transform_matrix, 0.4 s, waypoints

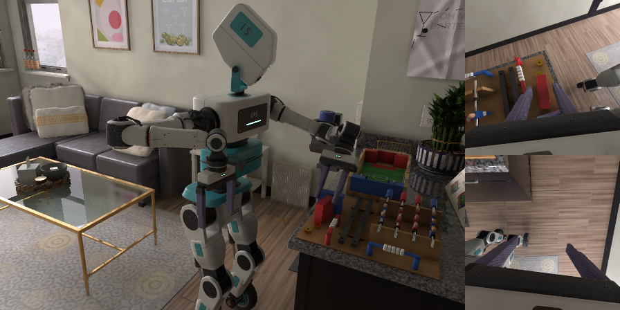R 287 -389 78, 0 0 -100, 0 -100 0, 128. L 515 -56 93, -1 -53 -85, -100 3 0, 54. Base. Camera 955 -1165 655, -58 74 -34, 78 62 2
right matrix: 1.000 0.000 0.000 0.287 0.000 -1.000 0.000 -0.389 0.000 0.000 -1.000 0.078; gripper: 0.128
left matrix: -0.026 -1.000 -0.013 0.515 -0.846 0.029 -0.533 -0.056 0.533 -0.003 -0.846 0.093; gripper: 0.054
base: 0.000 0.000 0.000

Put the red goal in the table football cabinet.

left matrix: -0.026 -1.000 -0.013 0.515 -0.845 0.029 -0.533 -0.057 0.533 -0.003 -0.846 0.089; gripper: 0.014
